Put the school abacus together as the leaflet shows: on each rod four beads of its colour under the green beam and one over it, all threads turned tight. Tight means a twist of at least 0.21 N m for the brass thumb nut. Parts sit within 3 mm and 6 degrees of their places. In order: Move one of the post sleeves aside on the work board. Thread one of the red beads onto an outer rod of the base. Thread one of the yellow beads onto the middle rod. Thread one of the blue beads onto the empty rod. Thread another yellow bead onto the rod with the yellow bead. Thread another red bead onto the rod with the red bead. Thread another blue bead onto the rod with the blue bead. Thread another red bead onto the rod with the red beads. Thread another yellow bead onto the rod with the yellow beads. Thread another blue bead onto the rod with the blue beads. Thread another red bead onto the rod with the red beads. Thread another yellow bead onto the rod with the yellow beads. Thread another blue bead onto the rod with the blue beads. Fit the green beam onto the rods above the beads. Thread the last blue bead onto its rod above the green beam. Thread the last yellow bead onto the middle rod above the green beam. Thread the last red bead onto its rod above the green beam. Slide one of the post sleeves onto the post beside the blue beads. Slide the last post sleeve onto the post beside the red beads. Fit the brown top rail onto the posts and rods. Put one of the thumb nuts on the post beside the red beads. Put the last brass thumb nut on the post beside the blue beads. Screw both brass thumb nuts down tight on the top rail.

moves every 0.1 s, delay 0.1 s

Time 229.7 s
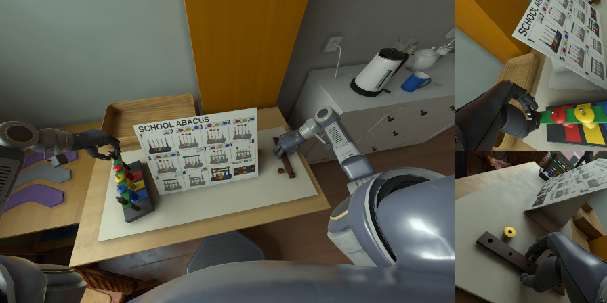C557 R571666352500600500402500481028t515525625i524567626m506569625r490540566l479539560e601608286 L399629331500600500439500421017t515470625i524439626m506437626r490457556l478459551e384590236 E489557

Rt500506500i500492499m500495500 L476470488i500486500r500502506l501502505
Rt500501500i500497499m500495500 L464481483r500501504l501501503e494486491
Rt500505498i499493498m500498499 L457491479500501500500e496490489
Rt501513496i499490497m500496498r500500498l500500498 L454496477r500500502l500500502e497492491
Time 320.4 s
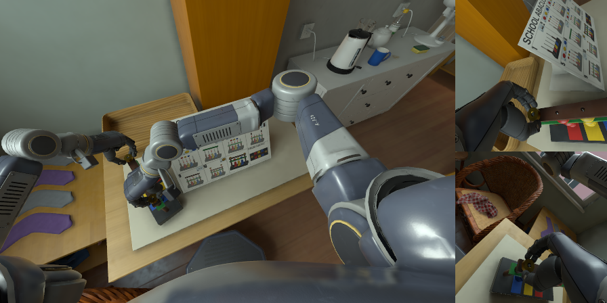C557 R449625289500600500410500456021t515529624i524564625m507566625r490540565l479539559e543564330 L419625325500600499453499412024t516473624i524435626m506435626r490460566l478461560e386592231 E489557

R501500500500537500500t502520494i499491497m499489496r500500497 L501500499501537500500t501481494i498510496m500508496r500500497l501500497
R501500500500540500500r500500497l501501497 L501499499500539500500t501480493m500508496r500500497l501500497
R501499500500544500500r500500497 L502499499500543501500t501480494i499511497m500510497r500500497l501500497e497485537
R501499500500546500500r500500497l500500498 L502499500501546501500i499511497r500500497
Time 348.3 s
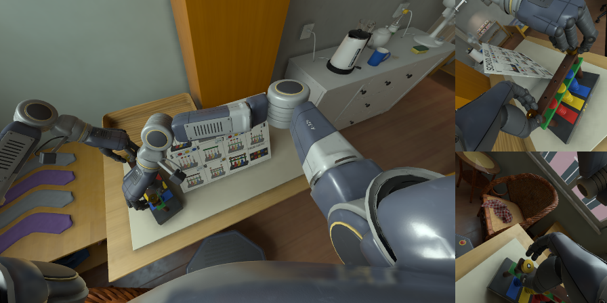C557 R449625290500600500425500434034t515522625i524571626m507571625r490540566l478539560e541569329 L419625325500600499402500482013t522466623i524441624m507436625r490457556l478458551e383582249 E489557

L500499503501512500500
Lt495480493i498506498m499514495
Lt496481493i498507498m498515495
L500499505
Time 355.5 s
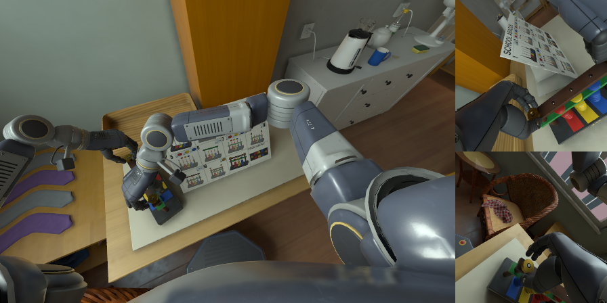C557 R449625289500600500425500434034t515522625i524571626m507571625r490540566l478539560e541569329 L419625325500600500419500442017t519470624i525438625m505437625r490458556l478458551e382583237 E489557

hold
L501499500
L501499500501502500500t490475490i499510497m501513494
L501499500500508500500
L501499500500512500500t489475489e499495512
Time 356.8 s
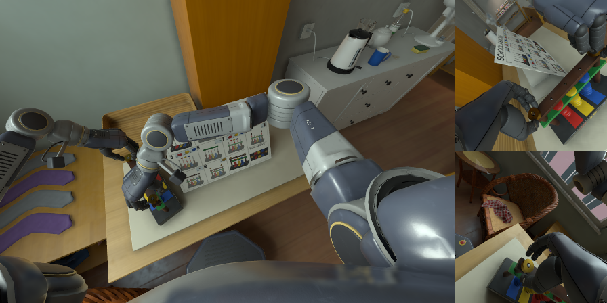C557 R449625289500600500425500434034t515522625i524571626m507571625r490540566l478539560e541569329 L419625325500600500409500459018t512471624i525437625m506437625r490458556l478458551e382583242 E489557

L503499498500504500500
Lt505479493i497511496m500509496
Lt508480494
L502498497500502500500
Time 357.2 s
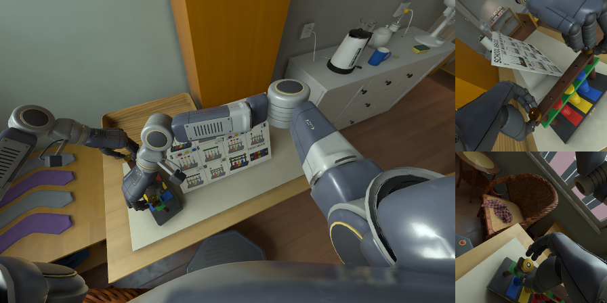C558 R449625289500600500425500434034t515522625i524571626m507571625r490540566l478539560e541569328 L419625325500600500407500464015t505468622i524437625m506439624r490458556l478458551e382582243 E489557

L502498497500507500500t509479493i498512496
L502499497500512500500
L502499497499509500500t509478493
hold
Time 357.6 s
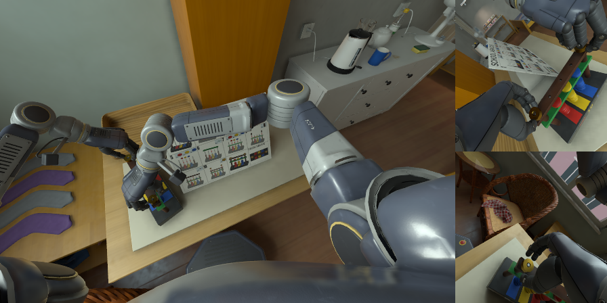C558 R449625289500600500425500434034t515522625i524571626m507571625r490540566l478539560e541569328 L419626325500600501403501475016t508469623i524437625m506440624r490458556l478458551e382582246 E489557

hold
L502499496500508501500t508478493
L503499496500513501500e501494513
L503499496499510500500t508479493i497514495m500508496e500494509
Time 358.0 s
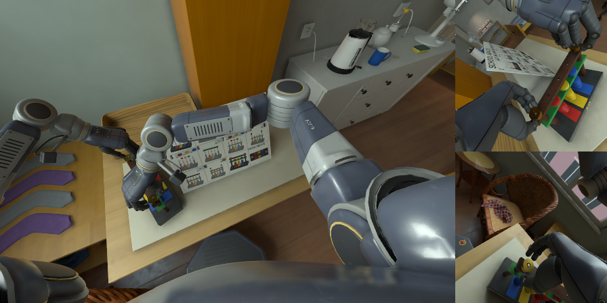C558 R449625289500600500425500434034t515522625i524571626m507571625r490540566l478539560e541569328 L419626326500600501402500482016t510469623i524436625m506440624r490458556l478458551e383582248 E489557

hold
Lt507478493m500506497
hold
L502498495500500500500t505483495i498511497m500505498
L502498495500496500500t502494499i499504499m500502499
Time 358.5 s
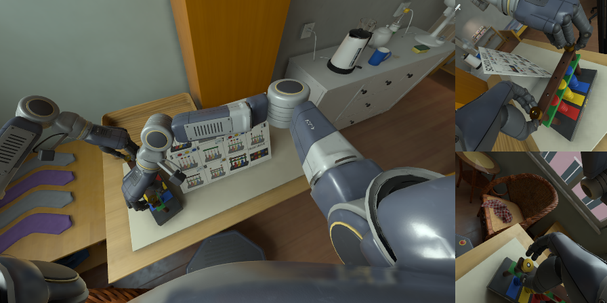C558 R449625289500600500425500434034t515522625i524571626m507571625r490540566l478539560e541569328 L419625326500600501401500488017t512470623i523436625m505441624r490458556l478458551e383580250 E489557

L502497495499490500500t500501500i500499500m500499500
L502497495499480500500t500502500i500498500m500498500
L502498496500471500500t501503500i500497500m500497500
L502498497500465500500t501503500i500496500m500497499e498504470
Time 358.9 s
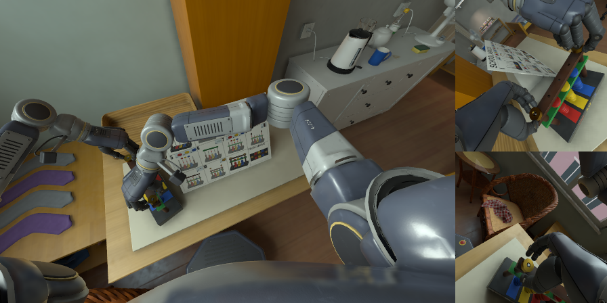C558 R449625289500600500425500434034t515522625i524571626m507571625r490540566l478539560e541569328 L419625325500600500404500472021t510472624i523434625m505438625r490458556l478458551e382581245 E489557

L502499498500462500500t504505500i500495500m501491499r500500503l500501501
L501499499500460500500m501491500r500501504l501502505
L501499500500461500500m501493500r500500505l500501504e500498478
L501499500501468500500t501500501m501499501r500500504l500501503
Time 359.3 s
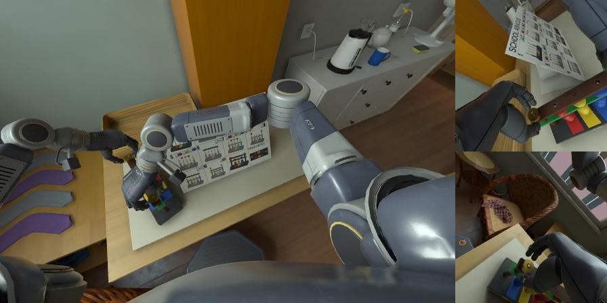C557 R449624289500600500425500434034t515522625i524571626m507571625r490540566l478539560e541569329 L419625325500600499433499426033t513477624i523429625m506430625r490458559l478460553e382583234 E489557

L501499499501475500500t501500501r500500503l500500502
L501499499500486500500
Lr500500502l501500502
hold
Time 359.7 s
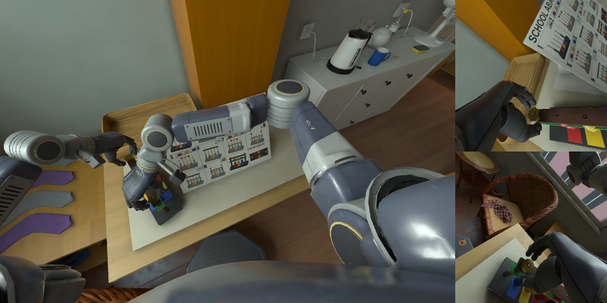C557 R449625289500600500425500434034t515522625i524571626m507571625r490540566l478539560e541569329 L419625325500600500465500406035t515478625i523429625m507428626r490458563l478460557e382583229 E489557

L502499499500500500500l500500502
Lr500501501
hold
Rt500506500i500495500m500496500 L501500499t500495500i500504500m500505500r500501502
R501500499t500507500i500489500m500490500 Lt500491500i500508500m500508500r500501501
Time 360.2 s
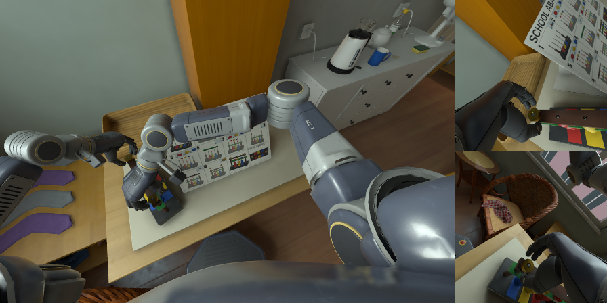C557 R449625289500600500425500434034t515522625i524571626m507571625r490540566l478539560e541569329 L419625325500600500465500406035t515478625i523429625m507428626r490459565l478460559e382583229 E489557

R501501500i500494500m500495500 L501501499t501490498i500505499m499505498r500501500l501500500
Rt500506500i499494500m500497500 L501501499t500497500i500503500m500503500r500501500l501501501
R502501500500501500500t500506498i499496499m500496498 L501500500500501500500t501495499i500503500m500504499
R502501500500510500500t501518494i498490497m499490496r500501498l501501498 L501500500500510500500t502482495i499510498m500511497r500499498l500500498
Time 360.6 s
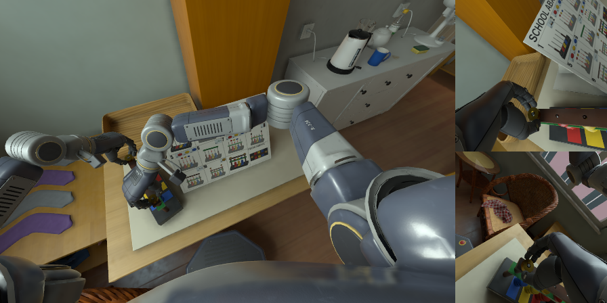C557 R449625289500600500425500434022t515528625i524564626m507566626r490540566l478539560e541570329 L419625325500600500465500406023t515472624i523434625m506434625r490460566l479461559e382583229 E489557

R501501500500520500500t503528489i498485494m499485493r500500497e507488503 L501500499500520500500t503468487i498516494m499516493r500500497
R501500500500525500500m499485494r500500497l501500497 L501500499500524500500t503465484i498517493m499517492r500500497l501500497
R501499500500524501500t504528489i497485495r500500497l500500497 L502500499500522500500t502466485r500500497l501499497
R501499500500515501500m499485494r500500497 L503499499500514500500t499468486i497517494r500500497e498497508
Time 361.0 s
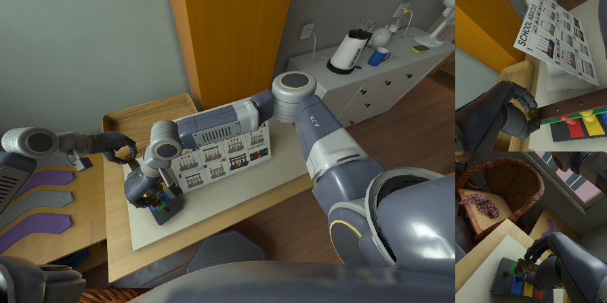C557 R449626289500600500409500458018t514530624i525562625m506564625r490540563l479539557e543565330 L418626325500600500441500420018t519469624i524436625m506437625r490460563l479461557e382583231 E489557

Rr500500497l500500498 Lr500500497l500500498
Rt504526490i497486495m500487495r500500497l501501498 Lt496470487i497516495m500514494r500500497l500500498
Rt504525491l501501498 Lt496471488i498515495l500500498
R501500500501501500500t504523492i498487495m500488495r500501497l500501498e498495500 L503499499500502500500t495473489i498514495m500513495r500499497l500499498
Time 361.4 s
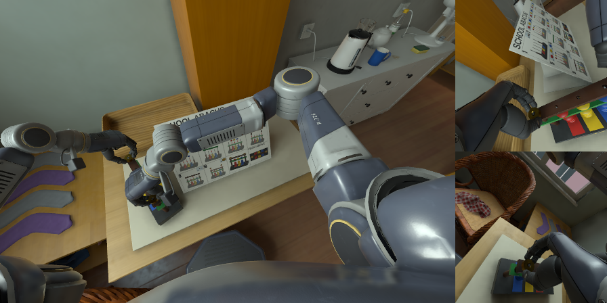C557 R449625289499600500406499466018t514530624i524563626m506564625r490540560l479540554e544563330 L419625325500600500434500425018t520469624i523436625m506437625r490460560l479460554e381582233 E489557

R501500500501507500500t503522493i498488496l500500498 L503499499500507500500t494474490m500512495l500499498
R501500500500512500500t503521493m499489496l500501498 L502499499500512500500t494475490i499513495
R501500500500514500500t503520493r500501499l500501499 L502499499500509500500t493476491i499513496r499499499l500499499
R501500500500514500500i498489496m500490496 L502499499500504500500i499512496m500511495
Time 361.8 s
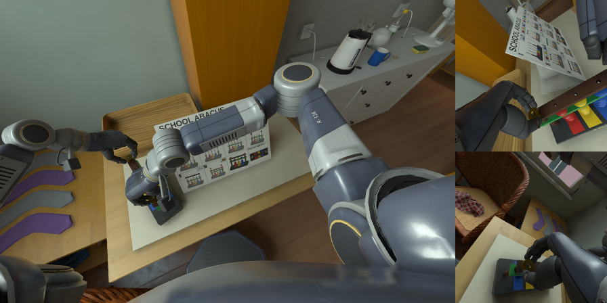C557 R449625289499600500403499477018t514530624i524563625m506564625r490541557l479541551e544561330 L419626325500600500426500432018t520470624i523437625m506437625r490459557l478459552e381582235 E489557

R501499500500509500500r499502499e498496500 Lt492476491r500498499
Rt503522492i497488496m500489495 Lt492476491
R501500500500501500500t504523492m499488495
Rt504524492i497487496
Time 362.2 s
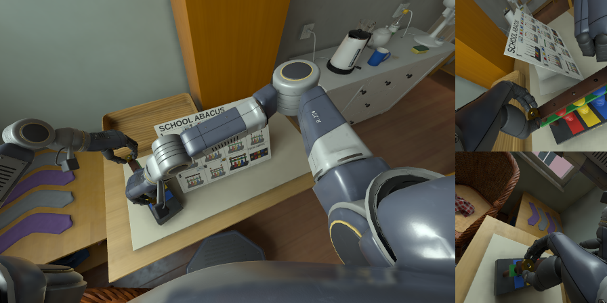C557 R449625289499600500401499488019t514529624i524563625m507564625r490543556l478542551e543559330 L419626325500600500425500433018t518470624i524437625m506436625r490457556l478458551e381582235 E489557

Rt504525491 Lt492475490m500512495r499499500
L501500501500501500500
L500500501500507500500
Rt505524491 L500499501500512501500
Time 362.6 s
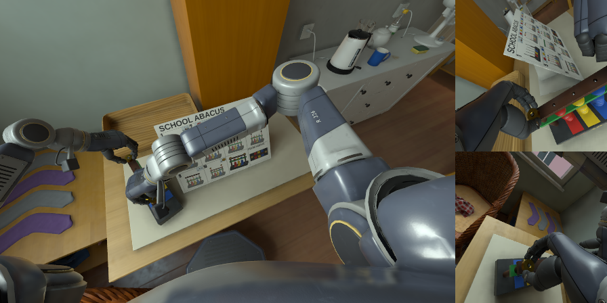C557 R449626289499600500401499488018t514530624i524563626m506564625r490543556l478542551e543560330 L419626325500600500425500434018t518470624i524438625m505436625r490457556l478458551e381582236 E489557

L501499501501509501500
L500499501501504500500t491475490i498509497m501513495
Rt504523492
hold
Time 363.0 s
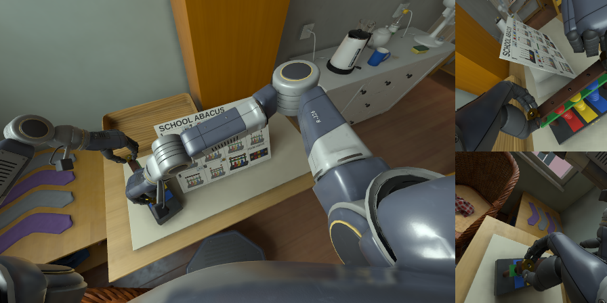C557 R449626289499600500401499488018t515530624i524563626m506564625r490543556l478542551e543560330 L419626325500600500418500443017t519469624i524438625m506436625r490457556l478458551e381582238 E489557

L501500501500502500500t489475490i499509497m500513495
L500500501500507500500
L500499501500512501500
L501499501500510501500
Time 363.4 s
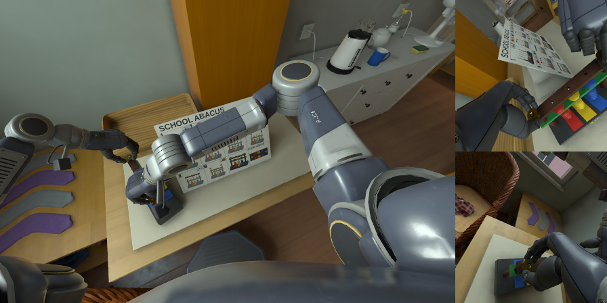C557 R449626289499600500401499488018t515530624i524563626m506564625r490543556l478542551e543560330 L419626325500600500415500448017t519469624i524439624m506436625r490457556l478458551e381583239 E489557

Lt488477491i499508498
hold
hold
L500500501500508500500t488478491i498506498m501511495
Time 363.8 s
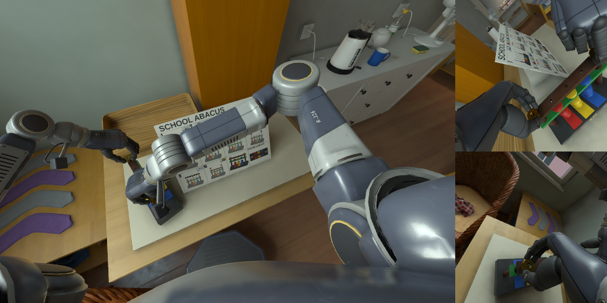C557 R449626289499600500401499488018t515530624i524563626m506564625r490543556l478542551e543560330 L419626325500600500412500453017t519469624i524439625m506436626r490457556l478458551e382582241 E489557

L500500501500514500500t489479492i498505498e499495512
Rt504522493m500489496 L500500501501510500500t488480492i499505498m501510496
L500499503m499511495
Lt488479491i499505498m499512495
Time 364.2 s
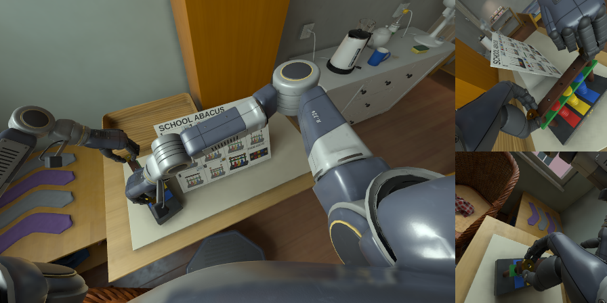C557 R449625289499600500401499488019t515530624i524563626m506564625r490543556l478542551e543559331 L419625325500600500407500464016t519469624i524440624m507436625r490457556l478458551e381581244 E489557

L500499503500501501500
Lt488477490i499506498m499513494
L500499503501501500500t488476490m499514494
Rt504521493i498488496 L500499503501507500500i499507498
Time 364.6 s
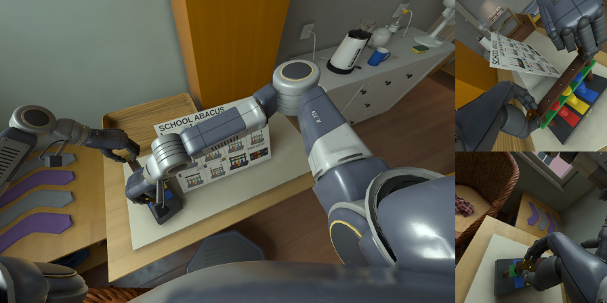C557 R449625290499600500401499488019t515529624i524562626m506564625r490543556l478542551e543559331 L419625325500600499406500465015t519468624i524440624m507436625r490457556l478458551e381581244 E489557

L500499504501512500500i499506498
Ri498489496m500490496 L500499504501509501500i499504499
Lt488478491
hold
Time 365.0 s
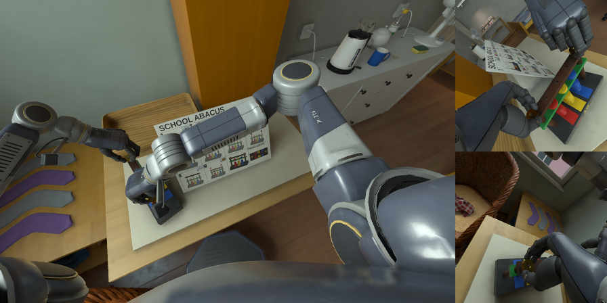C557 R449625290499600500401499488019t515529624i524562625m507564625r490543556l478542551e543559331 L419625325500600500403500476014t520467624i523441624m506435625r490457556l478458551e382581247 E489557

Rt504522493i498488496 Lt488480491i500503499
Lt495486495i500502499m500510496
Lt496495499i500501500m500504499
L500498504t499501500i500499500m500499500
L500498503500500500500t498502500i499498500m500498500
Rt503518495i497490497m499491497 L499497502t497503500i499497500m500497500
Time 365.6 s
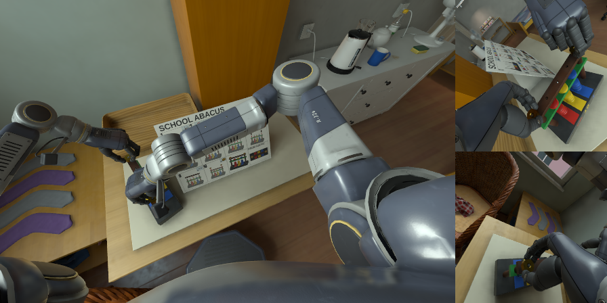C557 R449625289499600500401499488019t515529624i525562625m507564625r490543556l478542551e543559330 L419625325500600500403500476017t523469624i524440624m506434626r490457556l478458551e382580247 E489557

Rt503515495i497491497m499493497 L494486500t497504500i499496500m500496500
Rt503516495m499492497 L487475495501498500500t494513500i500487500m500489500r500502503l501502502
Rt503518494i498489496 L472477487500495500500t495513500i500486500r500501503l501503503e494487484
Rt504523493i498487496m500489496 L460484481500493500500i500489501r500502506l500502505e494488476
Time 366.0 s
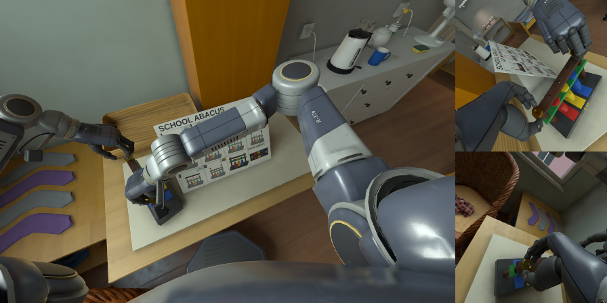C557 R449625289499600500401499488019t515529624i524563626m506564625r490543556l478542551e543559330 L414619323500600500403500474035t518478624i524430625m506426626r490458558l479460552e381578246 E489557

Rt504525491i498486495m500488495 L453488480500492500500t498503501i500496501r500501504
Ri497486495 L454490480500492500500t499501500r500500502l500500503
L461491483499493501500r500500502
L471493487499495501500r500500502l501500502e498491491
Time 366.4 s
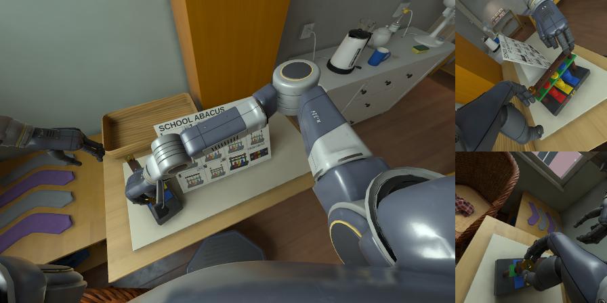C557 R449625289499600500401499488018t515529624i524562625m506564625r490543556l478542551e543559330 L394614315500600501407501463046t516484624i524423626m506422626r490459562l478461557e379575235 E489557

L485496493r500500502
Lr500500502l501500502
hold
Rt504523492i498487495
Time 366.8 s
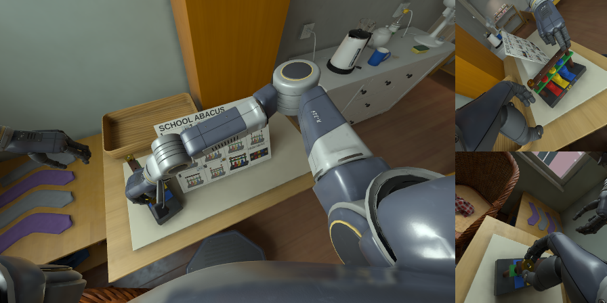C557 R449625289499600500401499488018t515530624i524562625m506564625r490543556l478542551e543559330 L388612313500600500408500460047t515484624i524423626m506422626r490459565l479461559e379573232 E489557

R502499500500502499500 Lr500501501
R502500500500509499500
R502500500501515500500
R502499500501512500500
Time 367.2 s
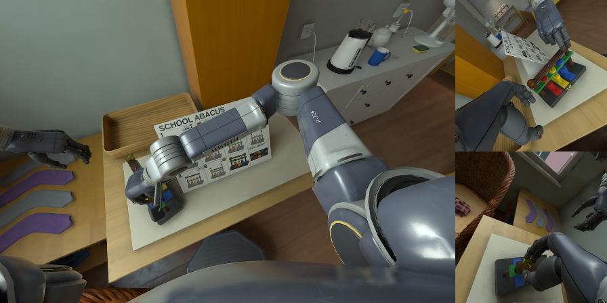C557 R449625289500600500400500494018t515530624i525562625m506564625r490543556l478542551e543559330 L388612313500600500408500460047t515484624i524423626m506422626r490460566l479461560e379572232 E489557

hold
R502500500500501500500
hold
R502499500500502500500
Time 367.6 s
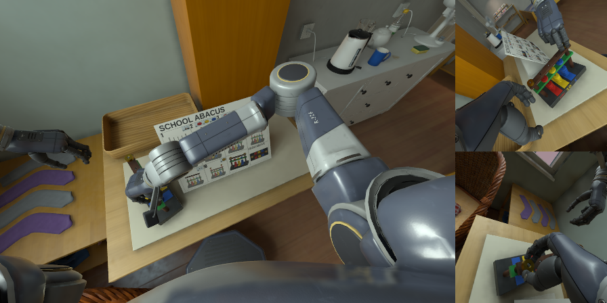C557 R449625289500600500400500504018t514530624i525562625m507564625r490543556l478542551e542560330 L388612313500600500408500460047t515484624i524423626m506422626r490460566l479461560e379572232 E489557

R502500500500509500500
R502500500500515500500e491500498
R502499500500511500500
hold
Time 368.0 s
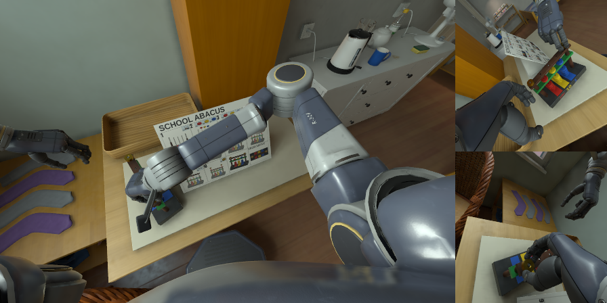C557 R449625289500600500402500517018t514530624i525562625m507564625r490543556l478542551e540560330 L388612313500600500408500460047t515484624i524423626m506422626r490460566l479461560e379572232 E489557

Rt506524492i497487496
R502500501501501500500
hold
hold
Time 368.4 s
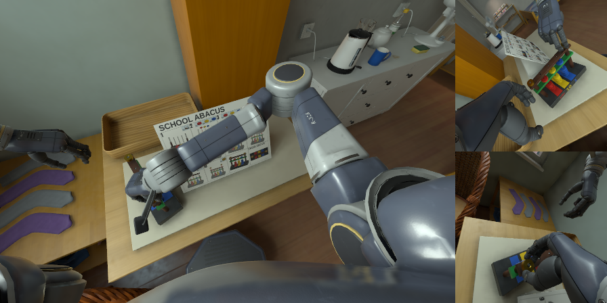C557 R449625289500600500402500519018t514530624i525562625m507564625r490543556l478542551e539560329 L388612313500600500408500460047t515484624i524423626m506422626r490460566l479461560e379572232 E489557

R502500500500509500500t506522492
R502500501500516500500
R502500500500512500500t506522493m499489496
hold
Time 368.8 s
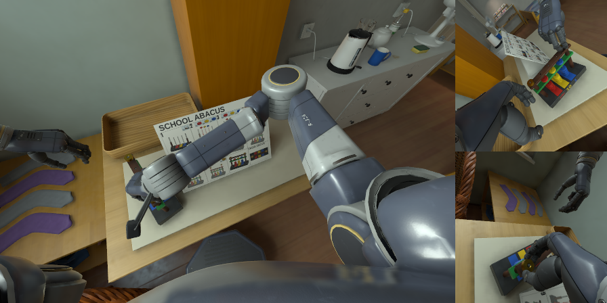C557 R449625289499600500405499532018t514530624i525562625m507564625r490543556l478542551e537561329 L388612313500600500408500460047t515484624i524423626m506422626r490460566l479461560e379572233 E489557

Rt507522493
Rt507521493
R502500501500502499500
R502500501500510499500
R502500500500516500500
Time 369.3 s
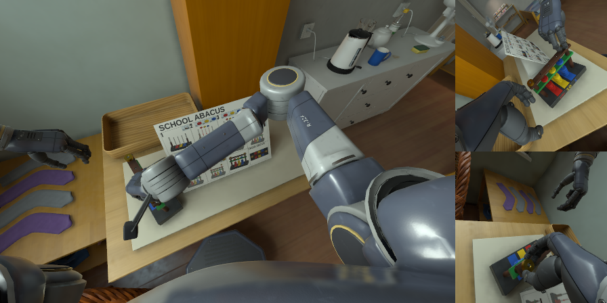C557 R449625289500600500406500535018t514530624i525562625m506564625r490543556l478542551e536562329 L388612313500600500408500460047t515484624i524423626m506422626r490460566l479461560e379572233 E489557

R502500500501512500500
hold
hold
R502500501500509500500e492500497
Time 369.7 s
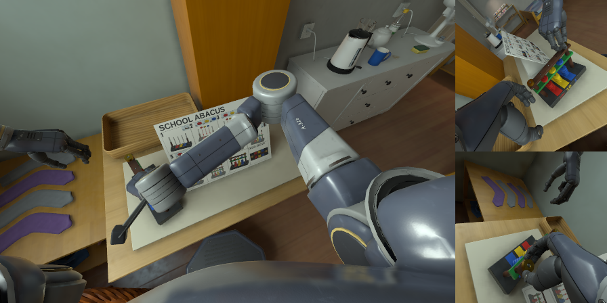C557 R449625289500600500412500548018t514529624i525562625m506564626r490543556l478542551e533563327 L388612313500600500408500460047t515484624i524423626m506422626r490460566l479461560e379572233 E489557

R502500501500517500500
R502500500500513499500t508520494
hold
hold
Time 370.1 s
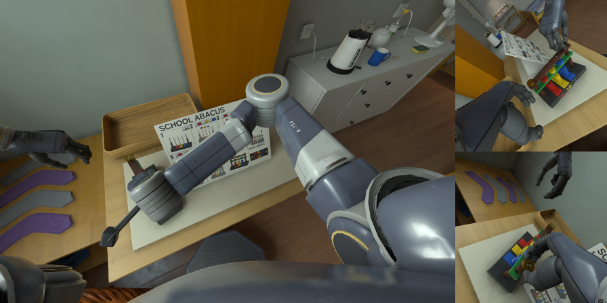C557 R449625289500600500421500561018t513529624i525562625m506564626r490543556l478542551e529565326 L388613313500600500408500460047t515484624i524423626m506422626r490460566l479461560e379573233 E489557

R503500501t510520494i497489496m500490496
R503500501500502500500
R503500501500510500500
R503500501501516500500t511520494e484500493
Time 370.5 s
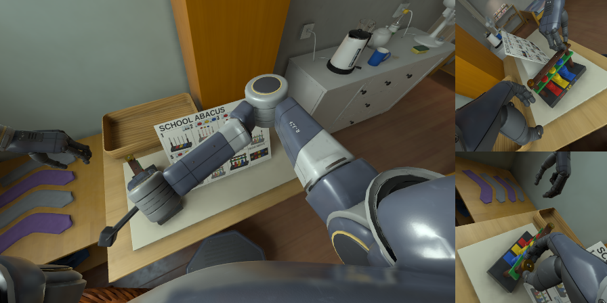C557 R449625289500600500421500562019t513529624i525562625m507564626r490543556l478542551e529565326 L389613313500600500408500460047t515484624i524423626m506422626r490460566l479461560e379573232 E489557

R503500500501512499500
hold
R503500501500502500500
hold
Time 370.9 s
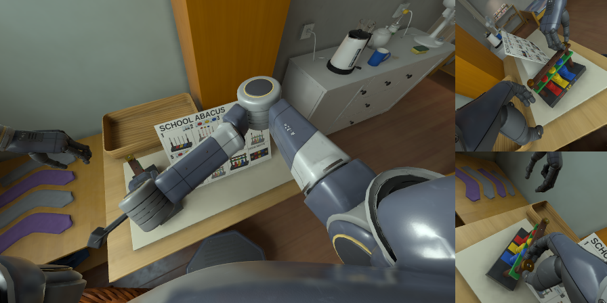C557 R449625289500600500431500573019t514529624i525562625m507565626r490543556l478542551e524565324 L389613313500600500408500460047t515484624i524423626m506422626r490460566l479461560e379573233 E489557

hold
R503500501500510499500
R503500501500517499500
R503500500500513500500
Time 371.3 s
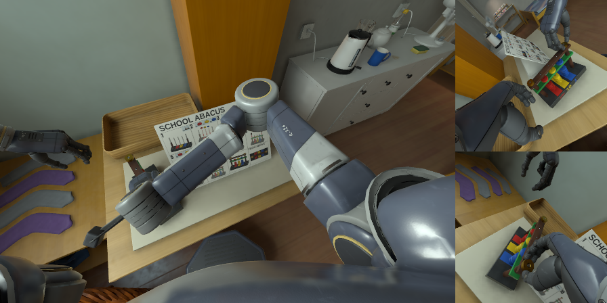C557 R449625289500600500435500576019t514529624i525562625m507564626r490543556l478542551e523565323 L389613313500600500408500460047t515484624i524423626m506422626r490460566l479461560e379573233 E489557

hold
Rt503519493i497489496m499489495
R504500501500501499500
hold
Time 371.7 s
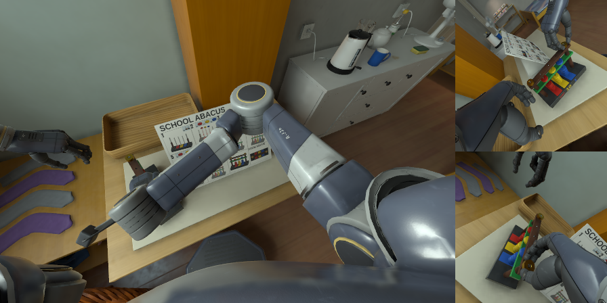C557 R449625289499600500444500583018t519530624i525561625m507565626r490543556l478542551e521567322 L389613313500600500408500460047t515484624i524423626m506422626r490460566l479461560e379573233 E489557

Rt503520493i497488496m499487495
Rt502516495i498491497m499490496
R504499501t501506499i499497499m500497499
Rt500499500i500501500m500501500
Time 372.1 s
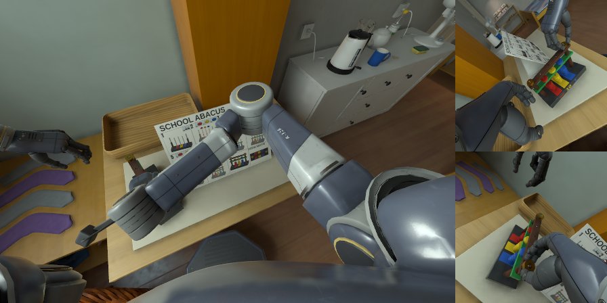C557 R449625289500600500444500583018t518530624i525561625m507565625r490543556l478542551e521567322 L389613313500600500408500460047t515484624i524423626m506422626r490460566l479461560e379573233 E489557

Rt501498500i500502500m500502500
R504497501t500497500i500503500m500503500
R508487502t499497500i500503500m500504500 L501499499
R515478505500499500500t497488500i500513500m500511500r500498504l500499502
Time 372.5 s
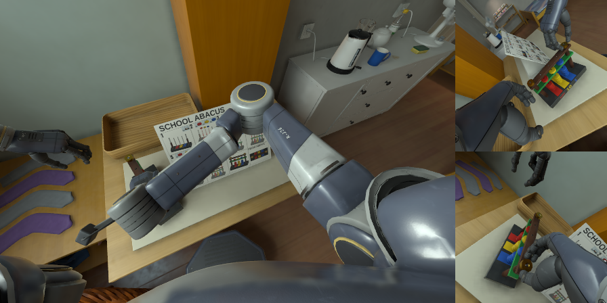C557 R450624290500600500444500583025t519526625i525566626m507568626r490543556l478542551e521566322 L388613313500600500408500460047t515484624i524423626m506422626r490460566l479461560e379573232 E489557

R528481511500496500500t497490500i499513500m500509500r500499504l501498505e528487513
R541489517500494500500t497493500i499509500r500498507l500499504e545489517
R548495520500494500500e557492517
R549496521500494500500r500499505l500500502e563495512
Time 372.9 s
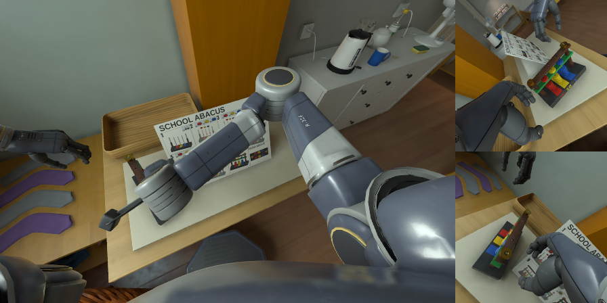C557 R463617296500600500440500580046t516517625i524578626m507577626r490541562l478540555e533562328 L388612313500600500408500460047t515484624i524423626m506422626r490460566l479461560e379572232 E489557

R548495520500494499500r500500502e567495507
R545495519500494499500r500500502e567494500
R538496517500495500500l500500502e560492494
R530497513500496500500
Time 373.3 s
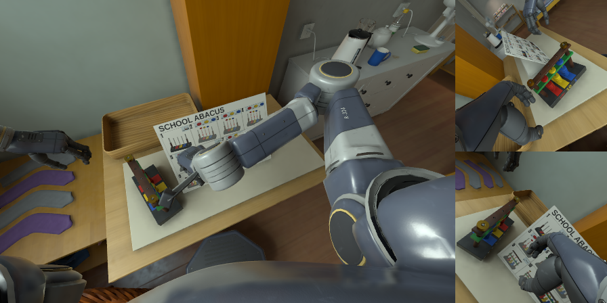C557 R481616304500600500433500575046t515516625i524578626m507577626r490540565l478540557e562559331 L388613313500600500408500460047t515484624i524423626m506422626r490460566l479461560e379573232 E489557

R517498506
R506499501l501500501
hold
Rl501499501
